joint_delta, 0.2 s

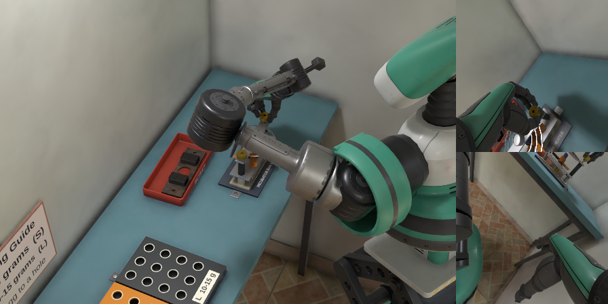R joints -41 43 3 136 43 -45 -24, 262 -200 693, 0 0 -100, 70 71 0, 96, tips 15 -12 123, 21 106 124, 4 106 125, -12 107 122, -28 104 102. L joints 123 37 -116 118 62 -70 94, 507 81 924, 0 1 -100, -99 -11 0, 19, tips 15 -30 124, 24 -63 125, 6 -64 125, -10 -43 56, -22 -42 51. Torso joints 215. Base. Camera -554 938 2123, 59 -41 -70, -57 -82 0

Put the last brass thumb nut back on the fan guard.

R498501503503502499500500t500500500m500500500r500500500l500500500 L508576482510523669227485t502485496i499508498m500508497r500500500l500500500 T498 B500500500
